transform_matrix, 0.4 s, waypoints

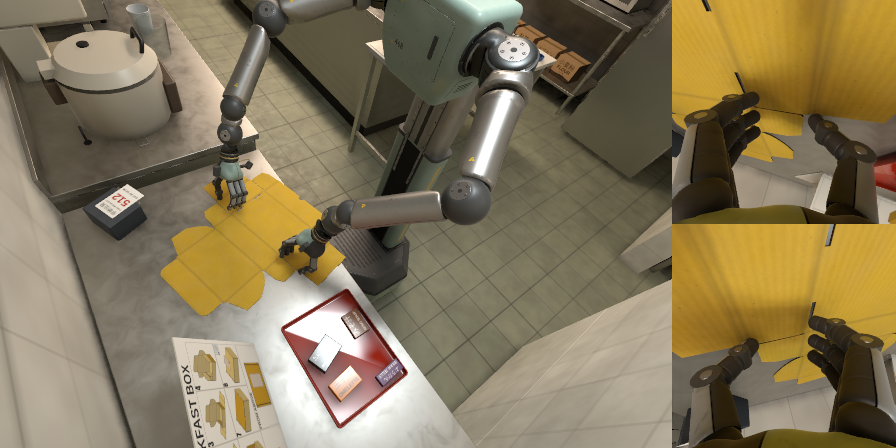R 661 -141 830, 29 34 -89, -34 91 23, 57, tips 0 -39 145, 23 36 146, 0 36 146, -23 36 146. L 577 175 827, 41 -16 -90, -14 96 -23, 56, tips 0 38 145, 23 -36 147, 0 -36 147, -23 -36 147. Base. Camera 868 598 1780, -42 -41 -81, -82 55 15
right matrix: -0.893 -0.342 0.292 0.661 -0.238 0.910 0.338 -0.141 -0.382 0.232 -0.895 0.830; gripper: 0.057; thumb: 0.000 -0.039 0.145; index: 0.023 0.036 0.146; middle: 0.000 0.036 0.146; ring: -0.023 0.036 0.146
left matrix: -0.901 -0.142 0.411 0.577 -0.222 0.963 -0.155 0.175 -0.374 -0.231 -0.898 0.827; gripper: 0.056; thumb: 0.000 0.038 0.145; index: 0.023 -0.036 0.147; middle: 0.000 -0.036 0.147; ring: -0.023 -0.036 0.147
base: 0.000 0.000 0.000

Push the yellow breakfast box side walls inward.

right matrix: -0.922 -0.212 0.326 0.595 -0.111 0.947 0.301 -0.155 -0.372 0.241 -0.896 0.827; gripper: 0.060; thumb: 0.000 -0.041 0.146
left matrix: -0.922 -0.007 0.387 0.557 -0.098 0.972 -0.214 0.171 -0.374 -0.235 -0.897 0.825; gripper: 0.057; thumb: 0.000 0.039 0.145; middle: 0.000 -0.035 0.147
base: 0.001 0.000 0.000
